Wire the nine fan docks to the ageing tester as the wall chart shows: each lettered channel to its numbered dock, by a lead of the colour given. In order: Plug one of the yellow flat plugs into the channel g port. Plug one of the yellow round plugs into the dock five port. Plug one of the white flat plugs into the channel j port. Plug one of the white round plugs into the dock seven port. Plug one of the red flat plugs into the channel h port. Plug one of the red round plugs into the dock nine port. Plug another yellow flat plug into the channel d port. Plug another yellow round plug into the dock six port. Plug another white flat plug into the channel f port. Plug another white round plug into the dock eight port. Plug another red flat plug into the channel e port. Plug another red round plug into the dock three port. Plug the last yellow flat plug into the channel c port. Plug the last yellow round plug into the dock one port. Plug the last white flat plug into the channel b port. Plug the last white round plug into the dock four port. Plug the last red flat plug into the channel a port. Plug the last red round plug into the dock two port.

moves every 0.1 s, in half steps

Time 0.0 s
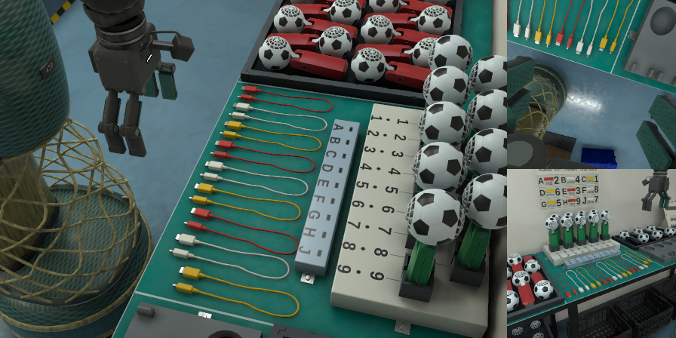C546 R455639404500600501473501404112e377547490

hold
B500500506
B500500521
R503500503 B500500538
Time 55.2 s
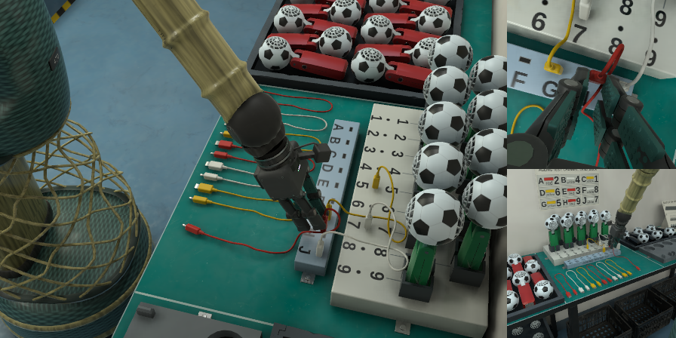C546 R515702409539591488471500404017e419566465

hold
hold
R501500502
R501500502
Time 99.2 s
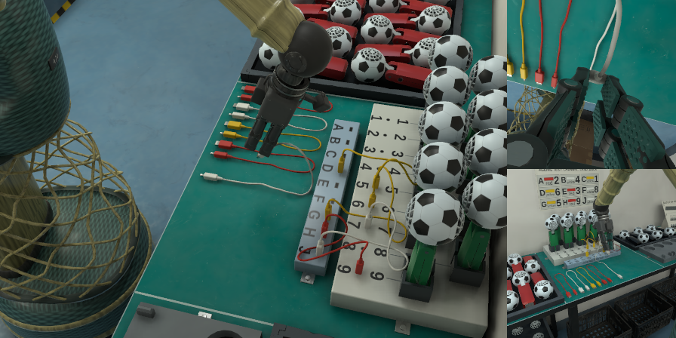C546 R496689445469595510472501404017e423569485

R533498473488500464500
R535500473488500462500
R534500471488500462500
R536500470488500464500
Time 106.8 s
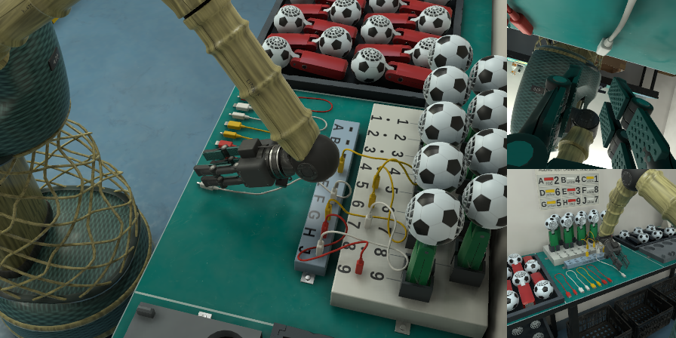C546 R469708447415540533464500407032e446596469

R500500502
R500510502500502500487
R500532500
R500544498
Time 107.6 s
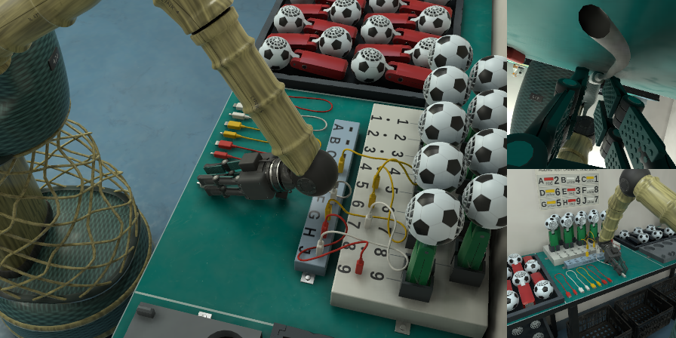C546 R469716447415540534463500407016e449602467

R500502500499500498481
hold
R501502502500500500500
hold
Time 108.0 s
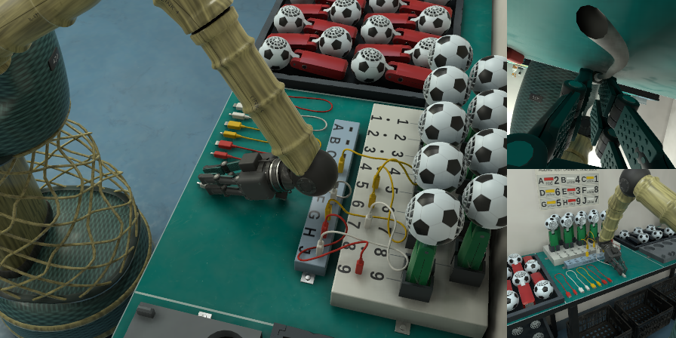C546 R469716447415540534463500407011e449602467

hold
R506476499499500496500
R511446498498500491500
R509420496494500484500e458432521
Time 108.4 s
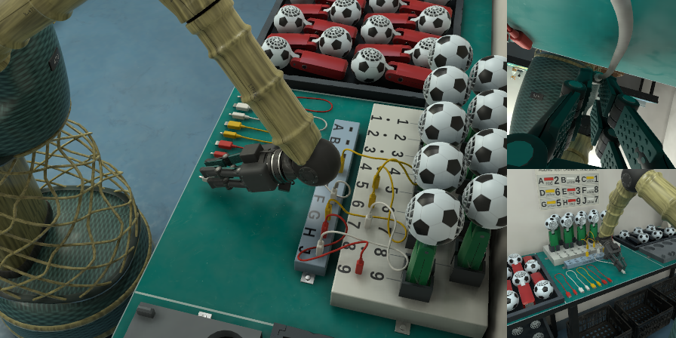C546 R471709446417544533463500407011e447597468

R509408496491500477500e446418528
R514402493490498473500e438414528
R520404486491498471500e435420523
R530418476489498469500
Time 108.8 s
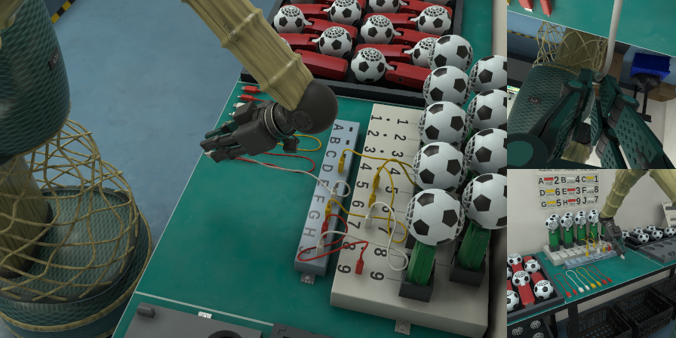C546 R475688444429564529464501407011e434579474

R543434467487498468500
R553454461487498468500
R556474456488498466500
R554486453488498464500
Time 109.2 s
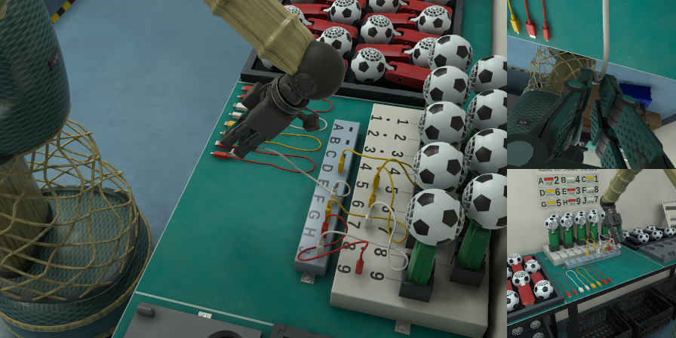C546 R486679435447582521465502406011e426572473

R554492455488498464500
R552494457488498464500e484486496
R554496455486498464500
R554496455486498464500
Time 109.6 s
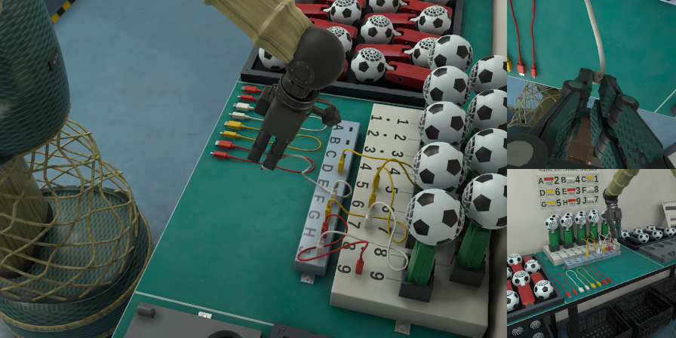C546 R498678425470595512467502406011e422569472

R552498455488498464500
R552500455488498464500
R554500455486498464500
R556500456486498464500
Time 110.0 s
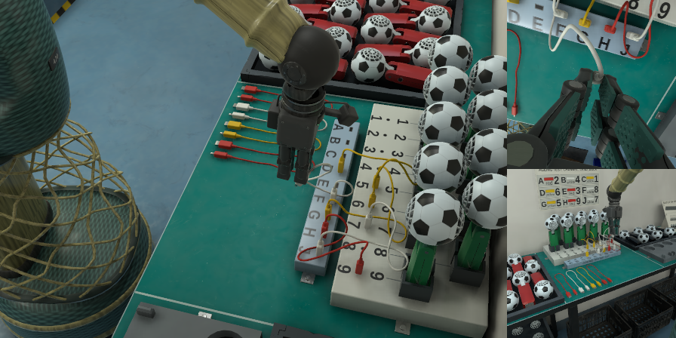C546 R510678415495600503469502405011e420566468

R556502454488498464500
R560506449488498464500
R562514449486500464500e502504476
R559532452488500466500e509512471
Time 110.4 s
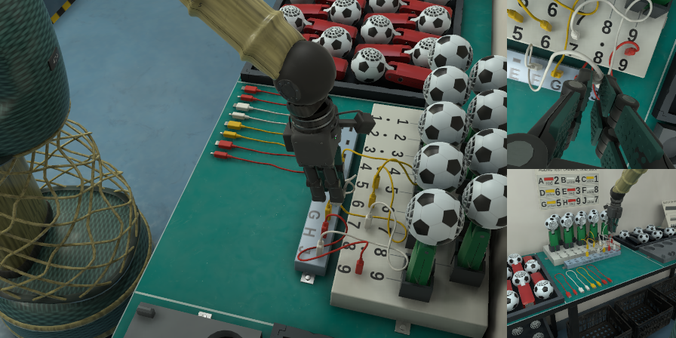C546 R524680404521598494470501405011e419567462

R553550459487498468500
R538566470490498473500
R520572484493498478500
R509564496
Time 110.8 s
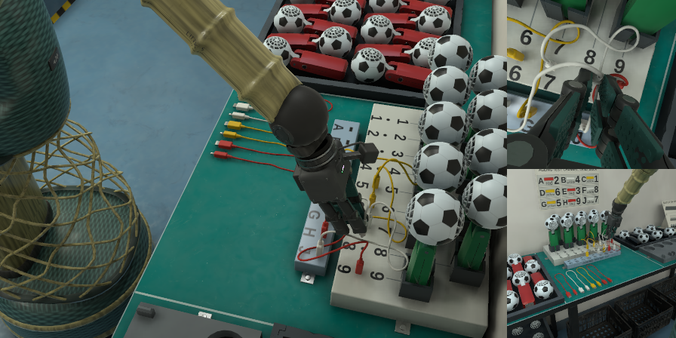C546 R531694398538592489472500404011e422571454

R506550499499500496500
R504530501
R500512502
hold
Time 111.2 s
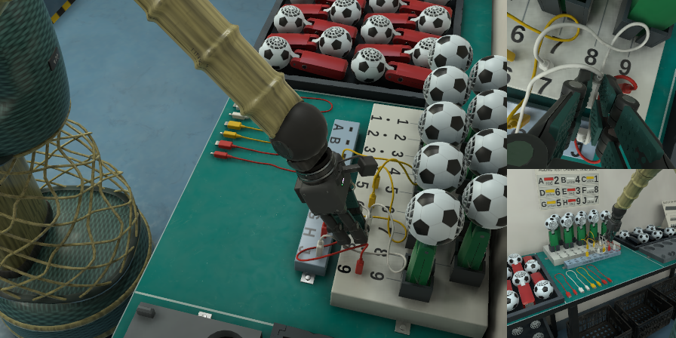C546 R531699398539591489472500404011e424573451

hold
hold
R501500502
R503504505
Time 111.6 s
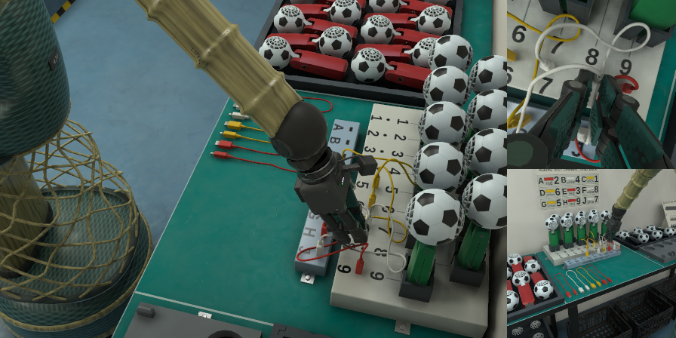C546 R532699398539591489472500404011e424573451

R503510511
R503516511
R502514507
R501510502
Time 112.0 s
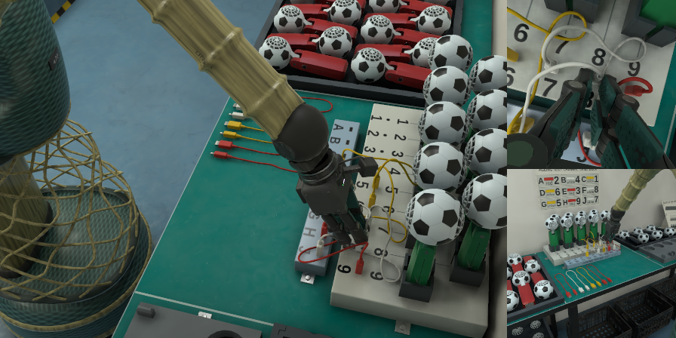C546 R532702400539592489472500404011e425575452

R500508500
R500510500
R500512502
R501514502
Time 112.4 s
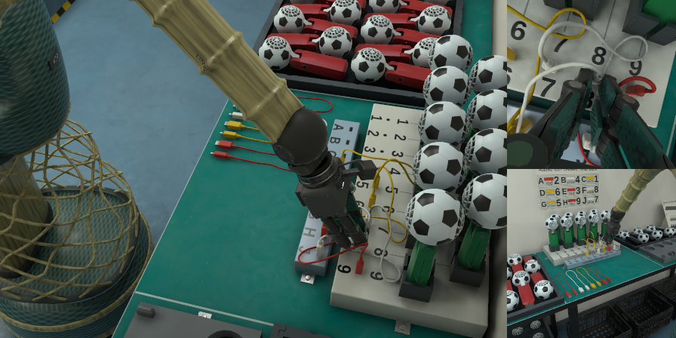C546 R532703400539591488471500404011e426575451

R501518502
R501522502
R501526502
R501526502
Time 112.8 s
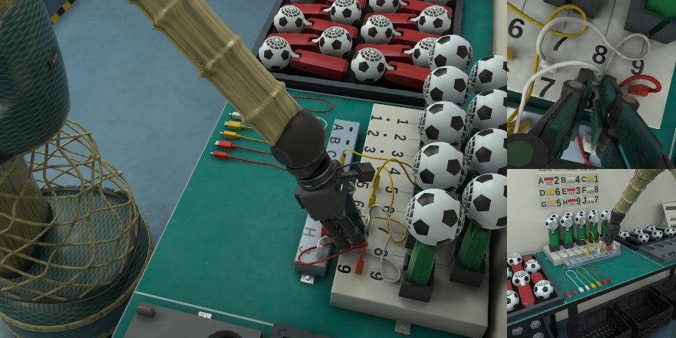C546 R532705400540591488471500404011e427576450

hold
R501514502
R501506502
R501502502
